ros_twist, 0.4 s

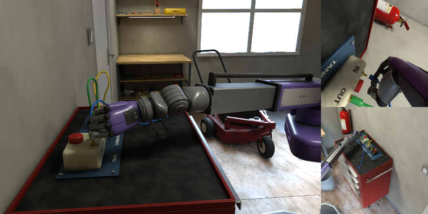R 701 699 101, 96 6 -26, -4 100 6, 0, tips 19 37 104, 19 58 104, 7 33 70, -8 29 64, -17 31 56. Camera 334 1229 363, 30 -90 -31, -95 -32 -1

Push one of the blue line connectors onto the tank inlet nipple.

twist: {linear: {x: 0.001, y: 0.000, z: -0.013}, angular: {x: -0.07, y: -0.25, z: 0.00}}
gripper: {position: 0.000}
thumb: {thumb_x: 0.002, thumb_y: 0.005, thumb_z: -0.002}
index: {index_x: 0.003, index_y: -0.003, index_z: -0.003}
middle: {middle_x: 0.000, middle_y: 0.000, middle_z: 0.000}
ring: {ring_x: 0.000, ring_y: 0.000, ring_z: 0.000}
little: {little_x: 0.000, little_y: 0.000, little_z: 0.000}
